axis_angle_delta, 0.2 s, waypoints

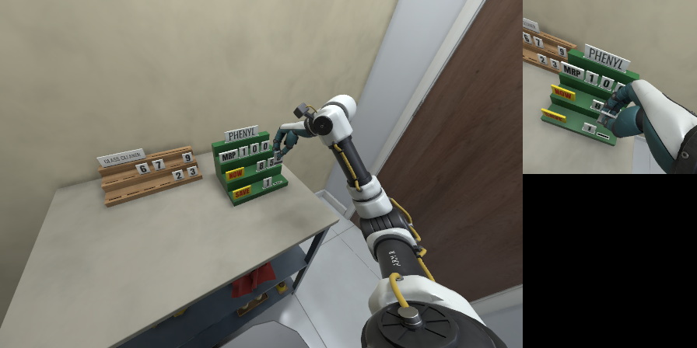R 527 -347 179, 5 35 -94, 100 -2 5, 0, tips 15 39 124, 24 54 125, 7 53 125, -10 43 56, -22 42 51. Base. Head -28 35. Camera 119 -46 513, 66 -38 -65, -47 -88 5

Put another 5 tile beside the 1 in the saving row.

position: 0.8 -1.5 -4.3; rotation: -0.11 -0.25 0.96 1.6; gripper: 0.1; thumb: 0.1 1.3 -0.4; index: -0.1 -0.5 -0.2; middle: -0.1 -0.8 -0.4; ring: 0.0 0.0 0.0; little: 0.1 -0.1 0.0
base: 0.0 0.0 0.0
